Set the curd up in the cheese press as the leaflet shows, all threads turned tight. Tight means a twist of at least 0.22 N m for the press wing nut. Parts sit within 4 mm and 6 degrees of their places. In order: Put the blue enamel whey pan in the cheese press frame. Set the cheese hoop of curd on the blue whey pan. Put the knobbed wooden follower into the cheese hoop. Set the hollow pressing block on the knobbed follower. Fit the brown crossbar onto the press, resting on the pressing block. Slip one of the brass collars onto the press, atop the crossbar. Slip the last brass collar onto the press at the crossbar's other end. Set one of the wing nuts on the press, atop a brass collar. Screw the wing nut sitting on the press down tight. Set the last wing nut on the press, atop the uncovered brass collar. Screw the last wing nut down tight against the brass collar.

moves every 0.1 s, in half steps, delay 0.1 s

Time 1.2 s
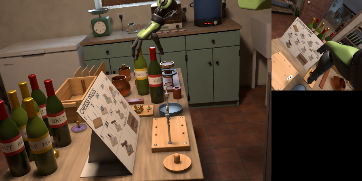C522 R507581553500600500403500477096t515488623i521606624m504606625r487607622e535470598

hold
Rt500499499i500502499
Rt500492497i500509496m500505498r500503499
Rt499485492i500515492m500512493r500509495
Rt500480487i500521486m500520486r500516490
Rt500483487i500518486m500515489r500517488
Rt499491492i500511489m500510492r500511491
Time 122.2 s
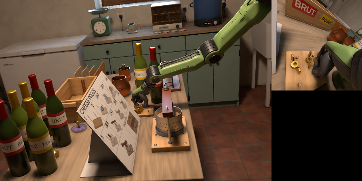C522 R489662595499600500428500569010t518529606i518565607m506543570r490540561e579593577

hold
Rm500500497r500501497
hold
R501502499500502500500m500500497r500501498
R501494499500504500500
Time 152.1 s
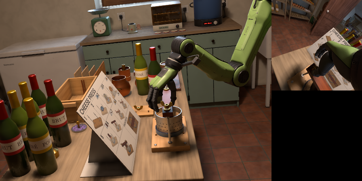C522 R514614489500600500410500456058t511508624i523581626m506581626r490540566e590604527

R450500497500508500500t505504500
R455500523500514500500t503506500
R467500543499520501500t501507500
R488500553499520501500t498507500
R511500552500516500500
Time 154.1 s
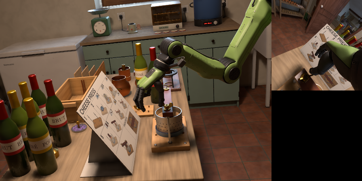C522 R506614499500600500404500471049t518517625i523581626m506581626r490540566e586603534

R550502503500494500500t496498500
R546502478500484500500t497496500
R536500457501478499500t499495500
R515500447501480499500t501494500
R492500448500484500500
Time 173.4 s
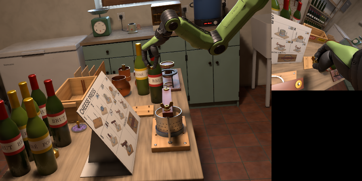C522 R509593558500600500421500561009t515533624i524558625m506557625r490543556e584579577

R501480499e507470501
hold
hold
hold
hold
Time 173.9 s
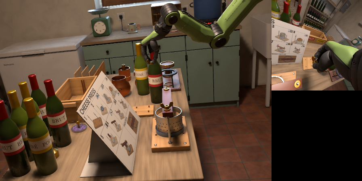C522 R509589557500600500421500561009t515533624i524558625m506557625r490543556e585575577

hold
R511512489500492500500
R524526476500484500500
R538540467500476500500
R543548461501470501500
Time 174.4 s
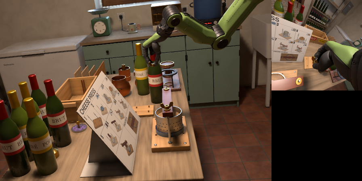C522 R512593554500600500416500554009t515533624i524558625m506557625r490543556e591579577

R543550464499470501500
R536546471499476501500
R522542480500482500500
R510534490499490499500
R504520496
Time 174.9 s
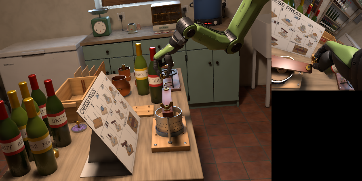C522 R522606547499600500406499534009t515533624i524558625m506557625r490543556e603584577

R500506497
hold
hold
hold
R500512500501498499500
R500522500501496499500
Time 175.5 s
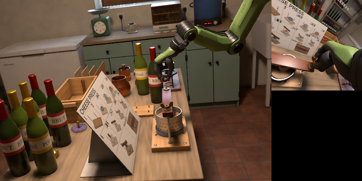C522 R521607546500600500406500534009t515533624i524558625m506557625r490543556e604585577

R500524500501496499500
R500518500500496500500
R500510500
hold
hold
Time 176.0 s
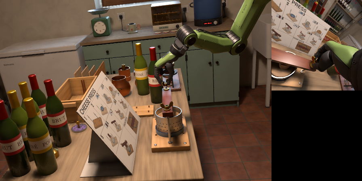C522 R521612547500600500405500531009t515533624i524558625m506557625r490543556e606585577

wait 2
R501502501
R501506501
R501508501500498500500
R501508499
hold
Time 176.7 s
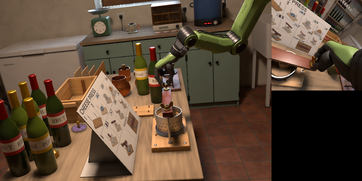C522 R522614547500600500405500530009t515533624i524558625m506557625r490543556e606585577

R500502500
Rt500515495
Ri498492497
hold
R500502500
R500504500499502501500
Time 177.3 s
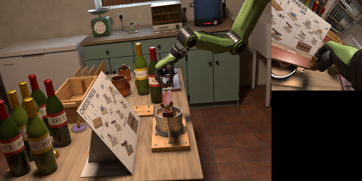C522 R522614547500600500405500530009t515533624i524557625m506557625r490543556e607585577

R500504503492512503500
R501502504485524504500
R501502504483526506500
R500502503486522506500
R501498501492512503500
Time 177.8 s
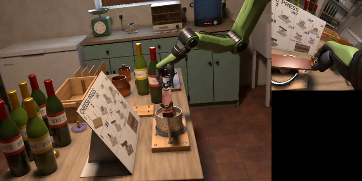C522 R522614547495599489411500546010t514532624i523557625m506556625r490543556e608585579

R500494500
R500492500
hold
R500494500500500500500
hold
Rt501513497i499494498m500494498
R500496500t500504499i500498499m500498499
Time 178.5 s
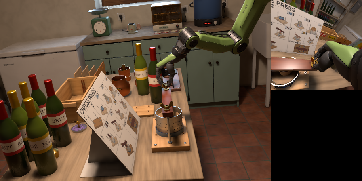C522 R522614547494599488412501548011t514531624i524557625m507557625r490543556e608585579

R500498500t500499500i500501500m500501500
Rt500498500i500502500m500503500
Rt500497500i500503500m500504500
Rt500497500i500504500m500505500
Rt501489500i500513500m500514500r500498504
R500500497504492499500t501483500i500520500m500520500r500497506
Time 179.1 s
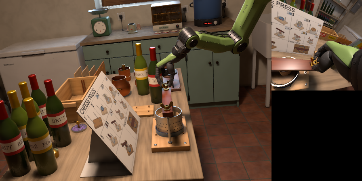C522 R522614547494599488412501548024t514525624i524564625m507564625r490542557e608585579

R500498497508486497500t501487500i500517500m500517500r500498507
R500496497511484497500r500500506
R500496497513484496500r500500504
R500496497513484496500
R500496497510486496500
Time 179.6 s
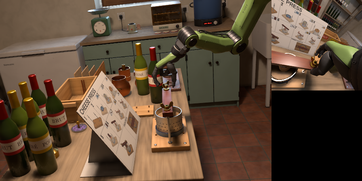C522 R522613547499600497406500534054t515512624i524581625m507581625r490540565e607585578

R499498499507492498500
hold
hold
R501500499500500500500
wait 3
R489500495500498500500
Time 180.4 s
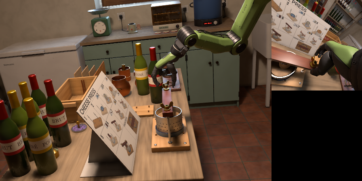C522 R522613547500600500405500531054t515512624i524581625m507581625r490540566e606585577

R474500486500494500500
R463500478500492500500
R457500478500492500500
R455500498500500500500
R458500520499512501500
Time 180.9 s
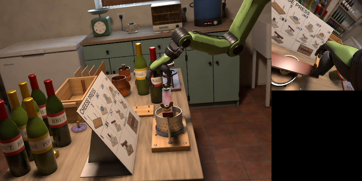C522 R512613543500600500404500527054t515512624i524581625m507581625r490540566e599585571

R471498541499520501500
R488498555500524500500t500503500
R512500554500524500500t499504500
R533500546500522500500t497505500
R546500525
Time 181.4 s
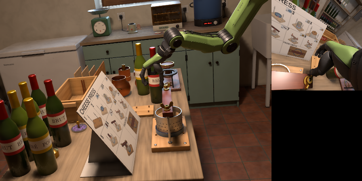C522 R510613554500600500410500544054t518512625i524581625m507581625r490540566e598582578

R551502499500498500500
R541502473500484500500t496498499
R525500452500474500500
R502500443500470500500t499496500
R481500445500474500500t501495500
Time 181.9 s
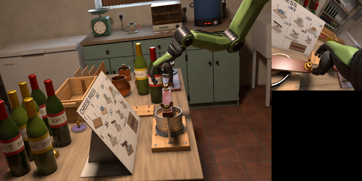C522 R520613550500600500406500535051t512516624i524581625m507581625r490540566e605585577

R463500461500484500500t503496500
R453500482
R455500509500508500500t505500501
R462500533500518500500t505503501
R481500551500524500500t504505501
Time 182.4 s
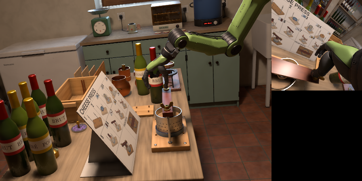C522 R510614545500600500404500530059t514507624i524581625m507581625r490540566e597584571

R502500558499526501500t502507500
R525500549500522500500t499507500
R542500535500516500500t496506500
R548502511500504500500t495503500
R548502485500490500500t494499500
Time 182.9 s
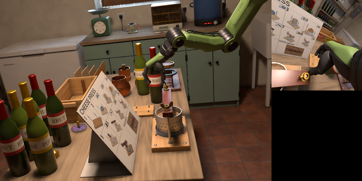C522 R514613556500600500412500547049t519517625i524581625m507581625r490540566e601582580

R533500460500478500500t495497500
R513500443500470500500t497495500
R488500444500472500500t499495500
R468500452500480500500t501495500
R456500474t503496500
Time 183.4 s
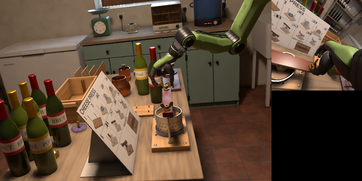C522 R518614545500600500404500528053t510513624i524581625m507581625r490540566e603585573

R452500498500502500500t505498500
R459500525500512500500t506501500
R471500544500522500500t505504500
R494500555500526500500t502506500
R516500555500526500500t500507500
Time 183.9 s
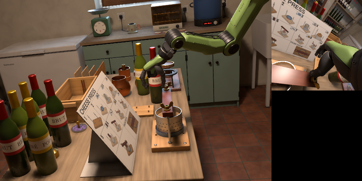C522 R508614549500600500407500536059t518507624i524581625m507581625r490540566e596582574

R536500540501518501500t497507500
R548500522501508501500t496505500
R549502495500496500500t494502500
R541502470500482500500t495498500
R520502450500474500500t496496500
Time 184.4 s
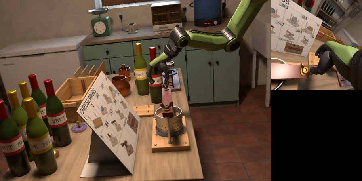C522 R518614555500600500410500544048t515518624i524581625m507581625r490540566e604583581

R501500442500472500500t499495500
R478500448500476500500t501495500
R461500462500486500500t502495500
R453500488500498500500t504497501
R454500513500508500500t505500501
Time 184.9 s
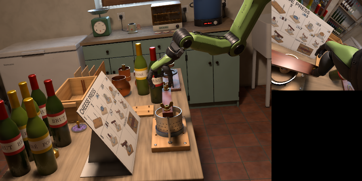C522 R514614543500600500403500525057t511509624i524581625m507581625r490540566e600585571

R465500536500518500500t505503501
R482500553500524500500t503506500
R507500556500526500500t501507500
R529500550500524500500t498507500
R543500530t496506500
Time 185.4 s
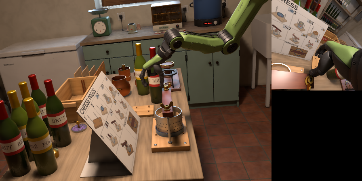C522 R511614555500600500411500545053t520513625i524581625m507581625r490540566e598582578

R550502506t495503500
R545502480500488500500t495500499
R530500457500476500500t496497500
R509500445500470500500t498495500
R488500444500472500500t500494500
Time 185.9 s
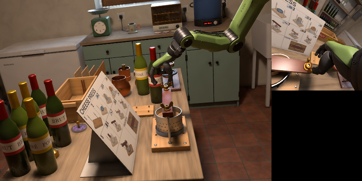C522 R520614550500600500407500536049t513517624i524581625m507581625r490540566e605585578

R468500455500482500500t501494500
R456500474500492500500t503496500
R456500494500500500500t504499500
R465500510500508500500t505502500
R475500523499512501500t504504500
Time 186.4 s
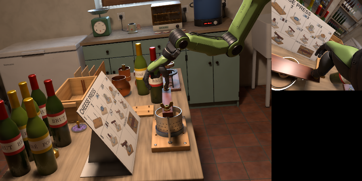C522 R511614543500600500403500526059t513507624i524581625m507581625r490540566e598584570

R482500530499514501500
R492500531500512500500t501507500
R499500530500512500500
R505502527500510500500t497509500
R506502525500508500500t495511500
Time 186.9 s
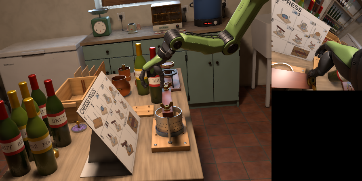C522 R508614550500600499407500537060t521506624i524581625m507581625r490540566e597583574

R507502524501508499500t492511500
R509502522501508499500t490512500
R507504518
R504504513t485512500
Rt482512499
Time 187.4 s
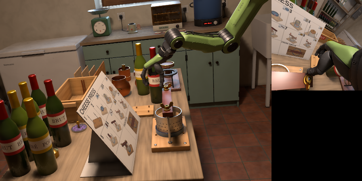C522 R510614553499600500410500544057t527509625i524581625m507581625r490540566e597582577

Rt480513499
Rt479514498
Rt478514498
Rt476515497
Rt478515497
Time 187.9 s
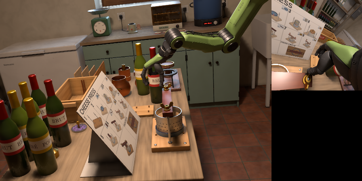C522 R510614553499600500410499544056t525510625i524581625m507581625r490540566e597582577

Rt477515497
R503506503t475510497i500506500m500505500
R497504486501488499500t472500498i500514500m500514500
R494500469500482497500t471490498i500521500m500521500
R497482475t473485496m500519500
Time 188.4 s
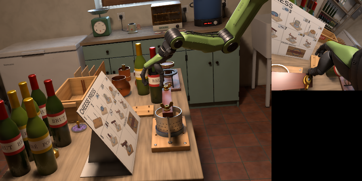C522 R508614551500600499408500540072t516508625i524596626m507595625r490540566e596582575

R503462486500496500500t477482493
R510448493501502501500t479482491i500504499
R513440493500504500500t497488496
R521432490500504500500t516495503
R532428487501504499500t518499504
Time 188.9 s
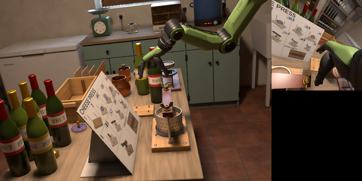C522 R511599549498600500409499542096t501487620i524605625m507606625r490540566e593581574

R542436488500506497500t514501503
R545446491500506497500
R537460494499504499500
R524474495
R513488498500502497500
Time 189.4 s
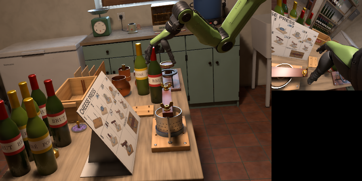C522 R520587547499600499411500546096t514487623i524605625m507606625r490540566e591580574

R503496500
R500500500500500500500
R500500500
hold
hold
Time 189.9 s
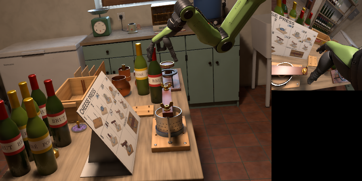C522 R521586547500600499411500546096t514488623i524605625m507606625r490540566e590580573

hold
hold
hold
hold
hold
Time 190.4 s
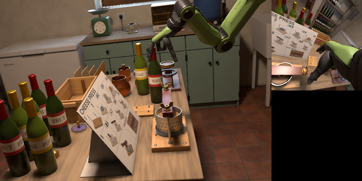C522 R521586547500600499411500546096t514488623i524605625m507606625r490540566e590580573

hold
hold
hold
hold
hold
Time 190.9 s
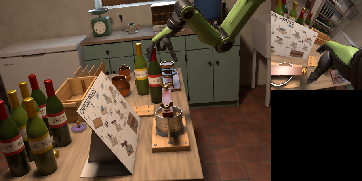C522 R521586547500600499411500546096t514488623i524605625m507606625r490540566e590580573

done
